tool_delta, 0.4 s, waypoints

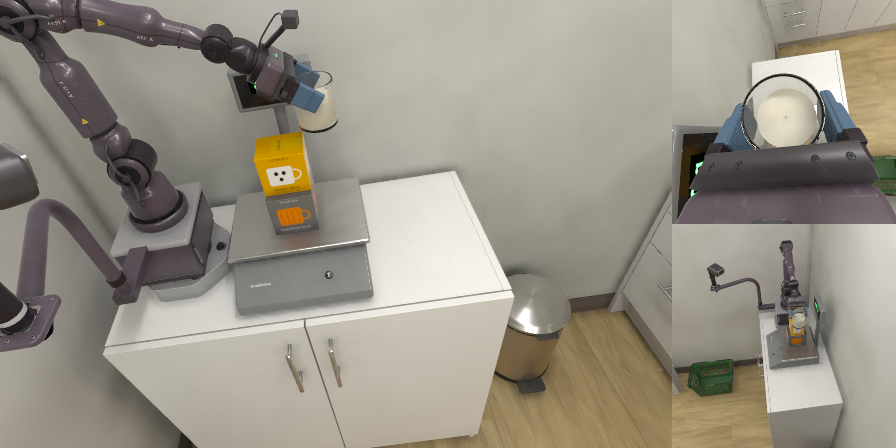R -92 349 737, 78 61 10, 12 0 -99, 79. Camera 758, -9 68 72, 99 13 0

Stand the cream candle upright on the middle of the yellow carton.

R462493455499500501490
